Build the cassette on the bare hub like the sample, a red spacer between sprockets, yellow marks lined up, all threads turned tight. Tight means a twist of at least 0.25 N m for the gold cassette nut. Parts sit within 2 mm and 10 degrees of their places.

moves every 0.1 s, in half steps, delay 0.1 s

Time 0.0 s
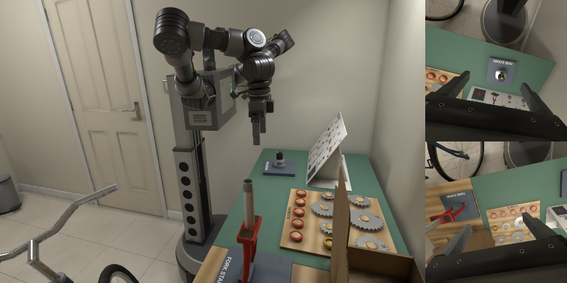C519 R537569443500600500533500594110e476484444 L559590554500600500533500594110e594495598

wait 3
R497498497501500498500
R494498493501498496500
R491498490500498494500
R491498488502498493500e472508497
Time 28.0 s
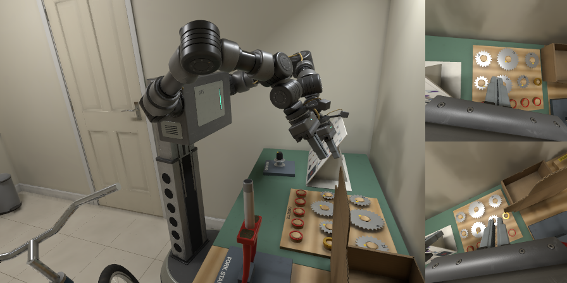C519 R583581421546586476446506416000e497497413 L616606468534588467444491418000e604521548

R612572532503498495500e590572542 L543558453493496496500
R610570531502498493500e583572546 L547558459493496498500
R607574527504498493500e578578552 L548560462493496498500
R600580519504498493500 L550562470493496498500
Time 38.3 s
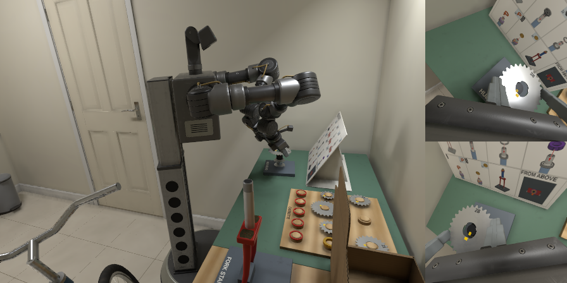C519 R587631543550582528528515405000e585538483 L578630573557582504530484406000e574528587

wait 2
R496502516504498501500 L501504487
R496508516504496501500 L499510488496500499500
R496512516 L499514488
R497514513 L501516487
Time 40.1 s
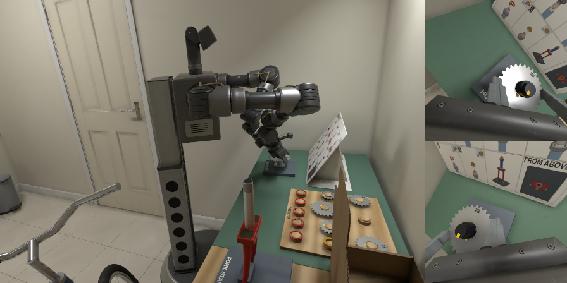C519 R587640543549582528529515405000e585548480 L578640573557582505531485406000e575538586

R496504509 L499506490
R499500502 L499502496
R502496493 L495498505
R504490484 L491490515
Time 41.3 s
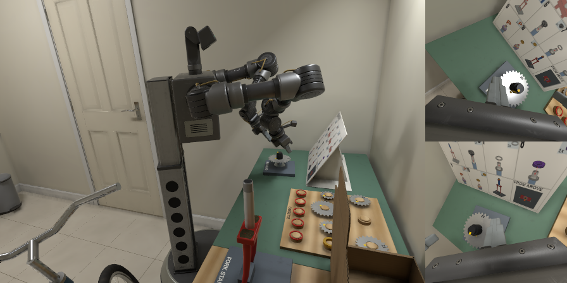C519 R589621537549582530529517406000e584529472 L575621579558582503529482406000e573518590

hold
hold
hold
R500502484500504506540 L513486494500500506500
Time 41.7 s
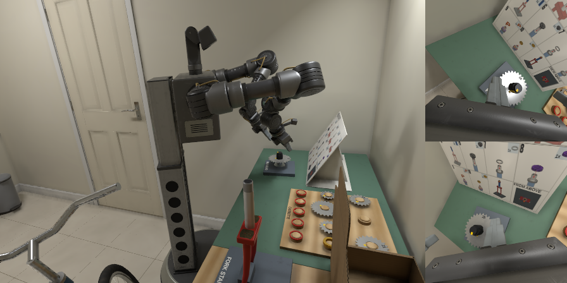C519 R589621537549582530529517406000e584529472 L575621579557582503529483406000e573518590

R499506465500510515540 L527470486499500511500e500454587
R500506444499514519540 L547450473500500515500
R500508430499516519540 L554438463499500519500
R499508418497518521529 L561430457497500521500
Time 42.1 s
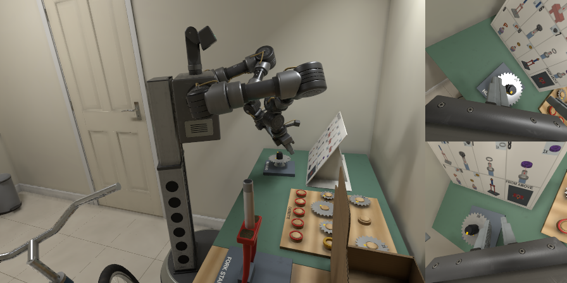C519 R589622531544586527522519404029e583529465 L581616577552585503531484406000e573511603

R498510414498520523500e476492417 L563430458497502521500
R499510411497522526500 L567430464498502523500
R499512409495524526500 L571428471498500525500
R499518411493524527500 L572428483498500525500
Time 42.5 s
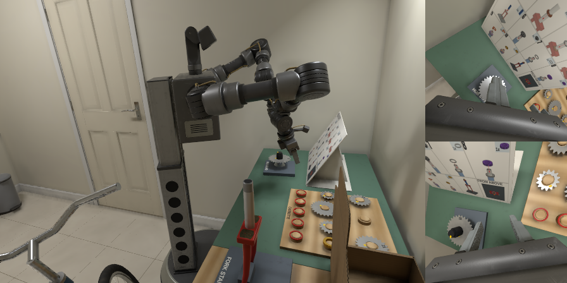C519 R589624514533592520506520402058e578527448 L594601568539592502533488406000e569502616

R498526414493524527500 L572428499498500525500
R497536418493526527500 L572430520498500525500
R497546428492524525500e488518472 L567434536498500523500e488478495
R498548447491522521500 L561438552499500521500
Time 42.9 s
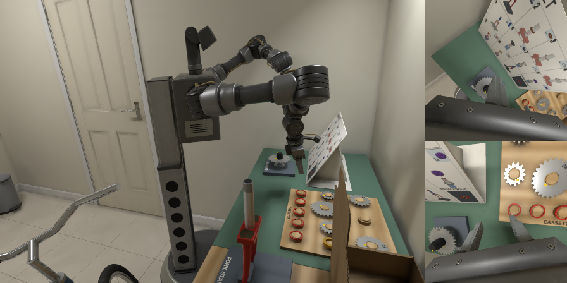C519 R589630494516598510483513402058e573530434 L610585569519598501535494406000e566496618

R497546464490520517500 L558442563499502519500
R495540481490518515500 L551448567499500519500
R497530490491516515500 L543458561500500516500
R499522496495512512500 L532468549501500512500
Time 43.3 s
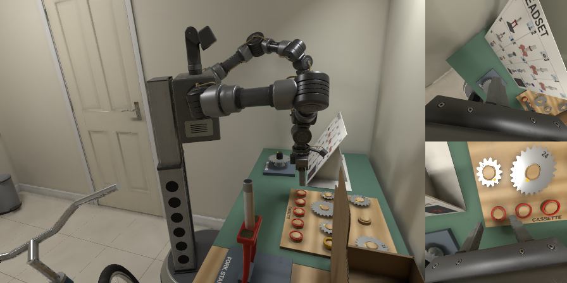C519 R588638487506600503470505405058e574534436 L620575579506600500535497406000e565494616

R497516497496508507500 L521478532
L510488516501500502500
hold
hold
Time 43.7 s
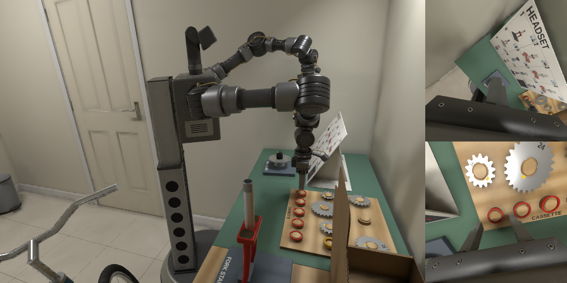C519 R588642487500600500463500407058e576536439 L625569587500600499535499406000e565494611

hold
hold
R501520502e501522498
R499538504e501548498
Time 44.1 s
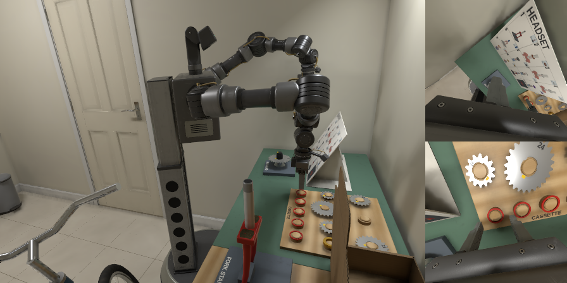C519 R588642487500600500464500407058e576536439 L625570587500600500535500406000e565494611

R499544504500502500500
R501536502
R502522501
R498516501
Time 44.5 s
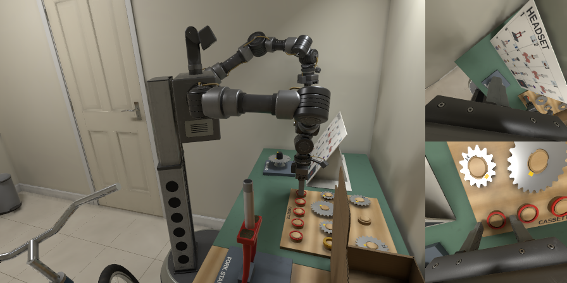C519 R588650487500600500463500407058e576544439 L625570587500600500535500406000e565494611

hold
hold
R500500500
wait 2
R500500500500500500473
hold
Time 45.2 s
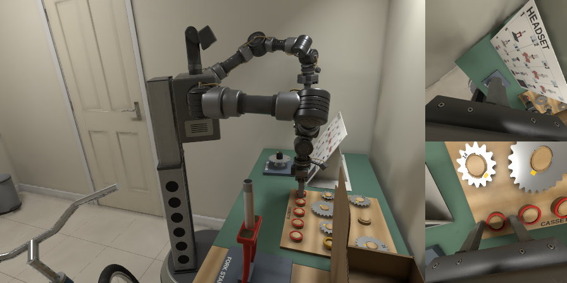C519 R588651488500600500463500407058e576546439 L625570587500600500535500406000e565494611

hold
hold
hold
hold
R500488500
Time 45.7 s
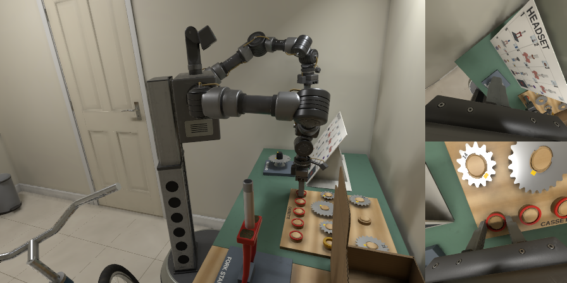C519 R588651488500600500463500407042e576546439 L625570587500600500535500406000e565494611

R498466501
R500438506
R498416517500498500500
R497408536
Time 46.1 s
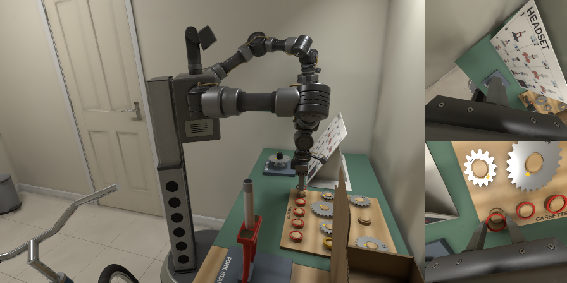C519 R588643488500600500463500407042e576542438 L625570587500600500535500406000e565494611

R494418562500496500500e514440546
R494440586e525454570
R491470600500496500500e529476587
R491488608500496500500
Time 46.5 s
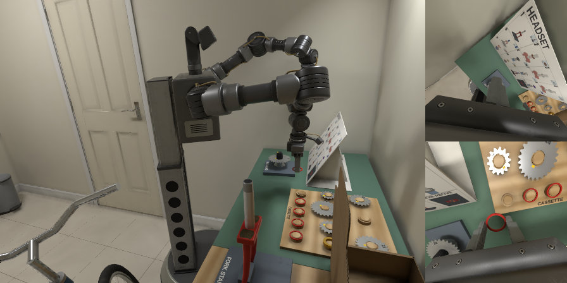C519 R586628502501600500465500406042e578530446 L625569587500600500535500406000e565494611

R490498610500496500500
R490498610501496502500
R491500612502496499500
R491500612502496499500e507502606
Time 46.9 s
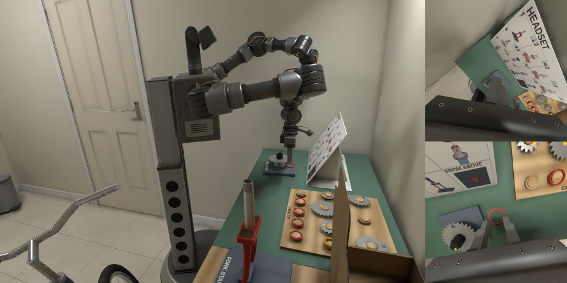C519 R584627524500600500468500405031e584530467 L625570587500600500535500406000e565494611

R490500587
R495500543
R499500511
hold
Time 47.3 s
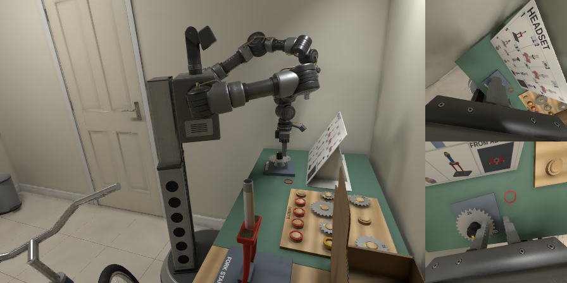C519 R583627539500600500469500405031e584531484 L625570587500600500535500406000e565494611

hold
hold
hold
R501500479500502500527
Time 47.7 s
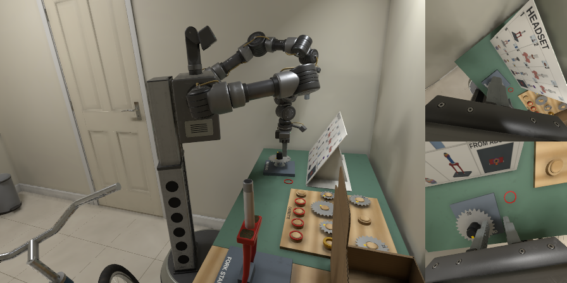C519 R583627538500600501469501405031e584531484 L625570587500600500535500406000e565494611

R502502454
R505518432500504500500
R506536428500504500500
R503562448498504501500
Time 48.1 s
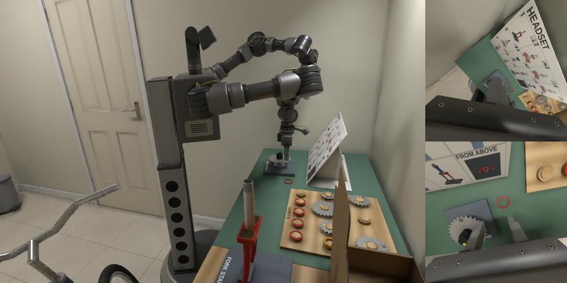C519 R584630529500600501467501406055e584531476 L625570587500600500535500406000e565494611

R503578474498506501500
R500572494
R500554500500504500500
R500534500
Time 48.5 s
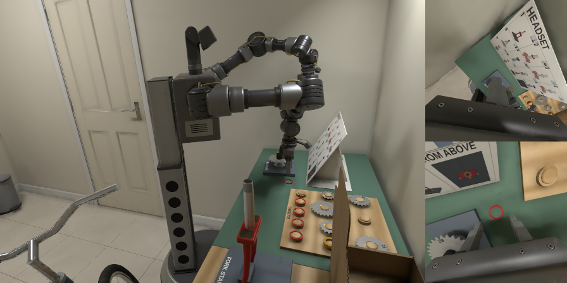C519 R584645524499600500464500407058e585544471 L625570587500600500535500406000e565494611

R499522498e502512508
hold
R498502501
hold
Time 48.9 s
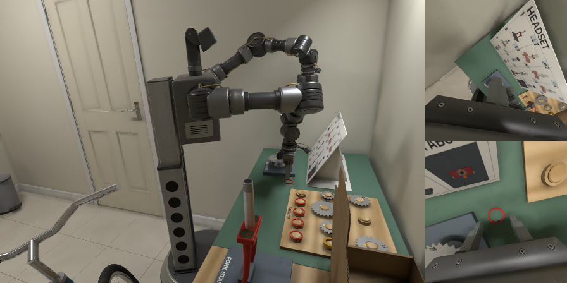C519 R584648523500600500464500407058e585546472 L625570587500600500535500406000e565495611

hold
R500500500
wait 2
R500500500
R500504500
R499510498
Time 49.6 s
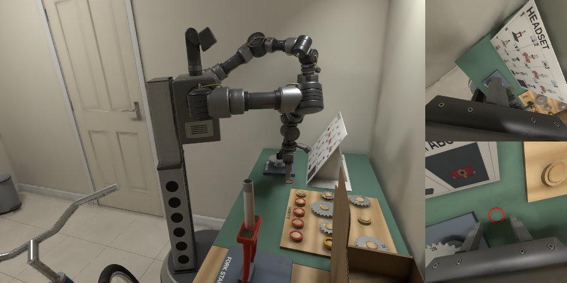C519 R584648524500600500464500407058e585545472 L625570587500600500535500406000e565495611

R499512498500502500500
R502512499
R502512499
R500512500499500498500
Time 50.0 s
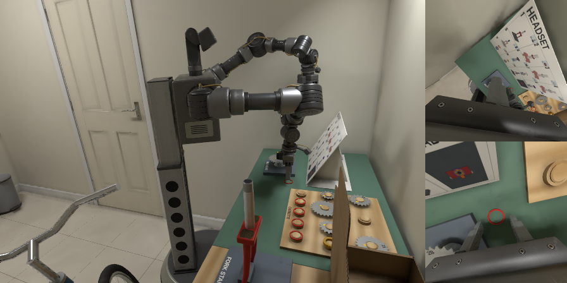C519 R584650523500600500463500407058e585547472 L625570587500600500535500406000e565495611

R498512499
R500512500
R500512500
R500512500
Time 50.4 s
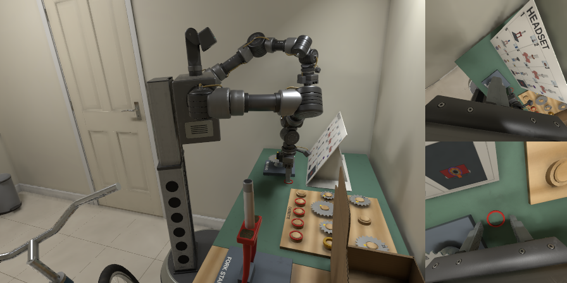C519 R584652523500600500463500407058e585549472 L625570587500600500535500406000e565495611

R500512500
R500512500
R500512500
R500512500
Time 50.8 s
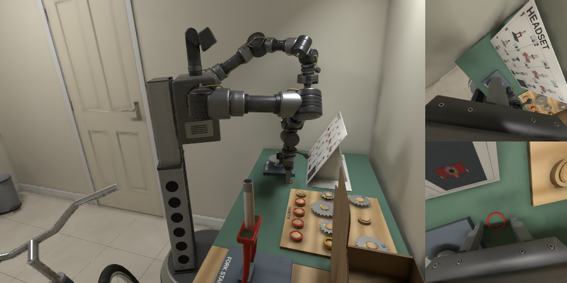C519 R584655523500600500463500407058e585551473 L625570587500600500535500406000e565495611

R500510500
R500508500
R500506500
hold
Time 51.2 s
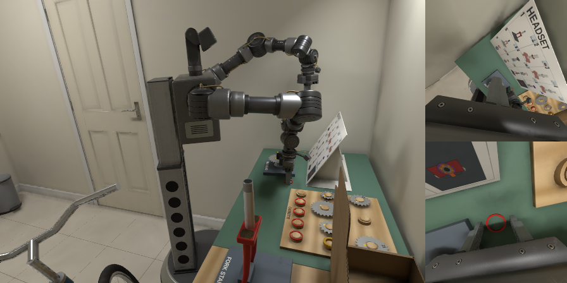C519 R585657523500600500463500407058e585553473 L625570587500600500535500406000e565495611

hold
R498500501500500500473
hold
hold
hold
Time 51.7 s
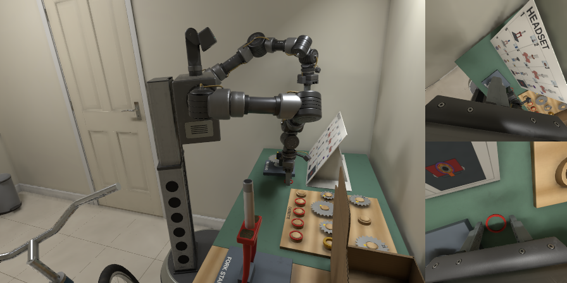C519 R584657523500600500463500407050e585553473 L625570587500600500535500406000e565495611

hold
hold
R500498500
R500480500
R500454500
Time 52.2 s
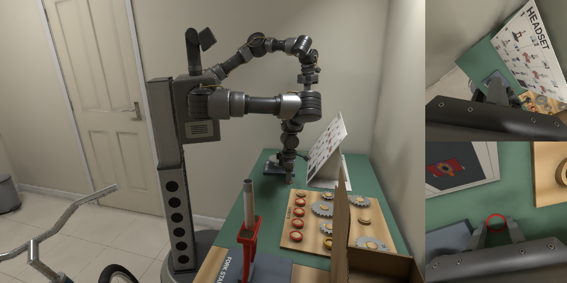C519 R584657523500600500463500407042e585553473 L625570587500600500535500406000e565495611

R501424504
R501402510e501422498
R497396528e500420515
R495402551e498424538
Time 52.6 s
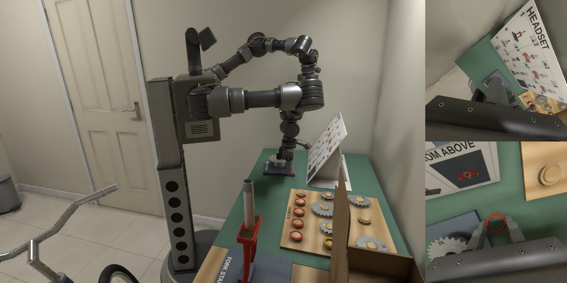C519 R585641525501600500463501407042e585543472 L625570587500600500535500406000e565495611

R493430576
R493456599
R490482608501500502500
R491496606
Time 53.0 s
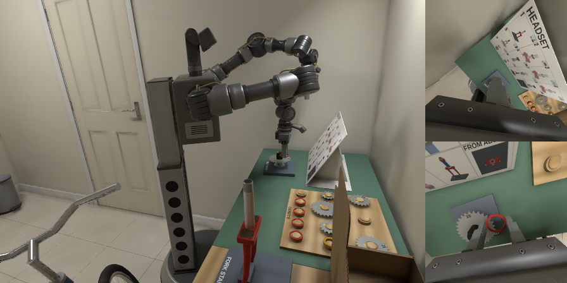C519 R583628541500600500463500407042e584532484 L625570587500600500535500406000e565495611

R494506585
R495510557
R496512532
R498512515
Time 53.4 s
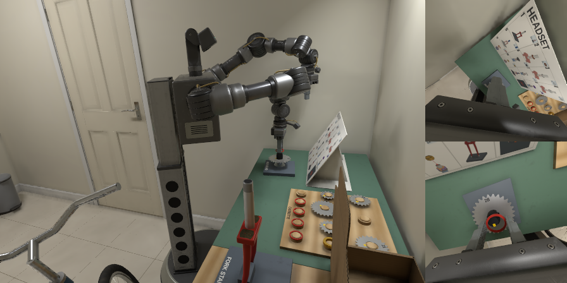C519 R581629557500600500463500407042e582534502 L625570587500600500535500406000e565495611

R500510506
hold
hold
hold
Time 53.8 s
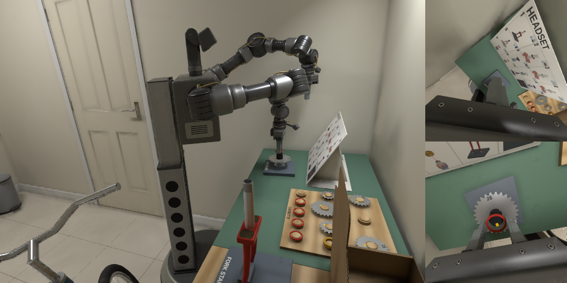C519 R581631558500600500463500407042e582536503 L625570587500600500535500406000e565495611

hold
R502500499
R504504499500498500500
R504508499
R502510499
R502510499
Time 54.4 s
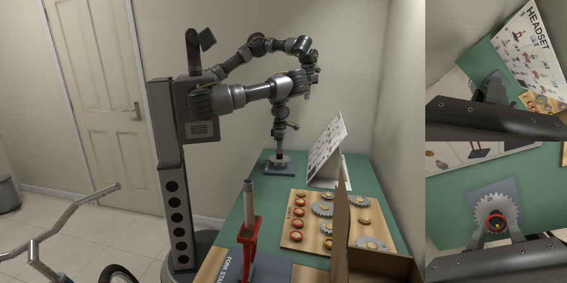C519 R582632558500600500464500407042e582536503 L625570587500600500535500406000e565495611

R500512500
R500512500
R498512499
R498512499
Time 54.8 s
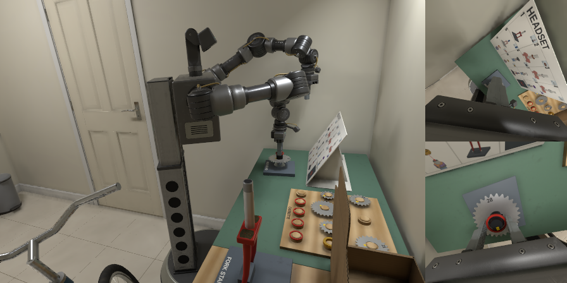C519 R582634558500600500464500407042e582538503 L625570587500600500535500406000e565495611

R500498500
R502492499
hold
hold
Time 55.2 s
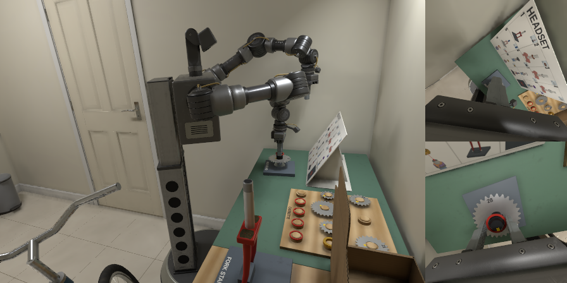C519 R582634558500600500464500407042e582538503 L625570587500600500535500406000e565495611

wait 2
R500504500
hold
R500504500
R501502502
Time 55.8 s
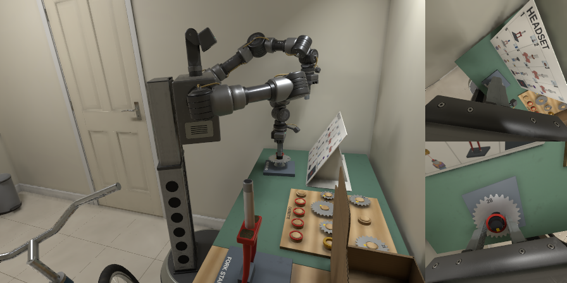C519 R582634558500600500464500407042e582538503 L625570587500600500535500406000e565495611

hold
R499500502
R498500501
hold
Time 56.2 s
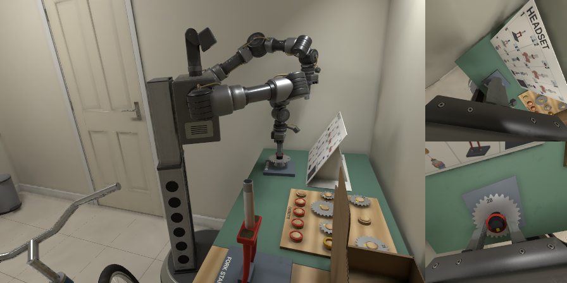C519 R582634558500600500464500407042e582539503 L625570587500600500535500406000e565495611

R498500499
R499500496
hold
R501500498
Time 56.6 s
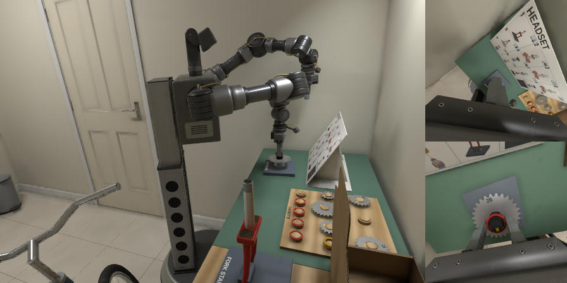C519 R582635558500600500464500407042e582539503 L625570587500600500535500406000e565495611

R503500497
R504500499
R502500499
R500500500
hold
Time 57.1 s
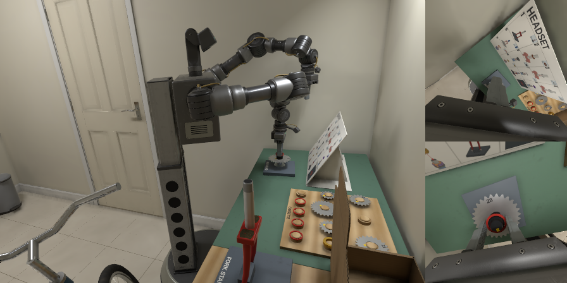C519 R582634558500600500464500407042e582539503 L625570587500600500535500406000e565495611

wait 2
R498500501
R498504501
R498508501
R500510500
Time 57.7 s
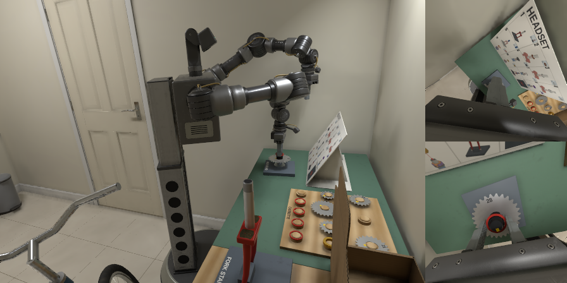C519 R582635558500600500464500407042e582539503 L625570587500600500535500406000e565495611

R500510500
R500512500
R500512500
R500512500
